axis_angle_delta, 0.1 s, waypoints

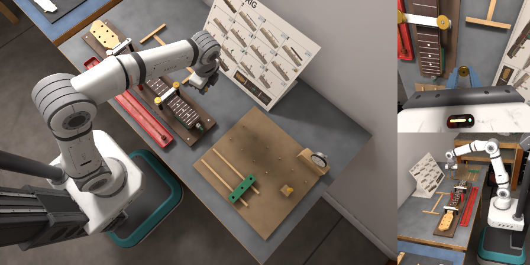R 549 -68 115, 0 -1 -100, 98 21 0, 25. Camera 251 -363 891, 20 23 -95, 72 -70 -2

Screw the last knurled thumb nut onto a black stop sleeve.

position: -1.2 9.3 1.4; rotation: 0.03 0.00 1.00 23.9; gripper: 0.0
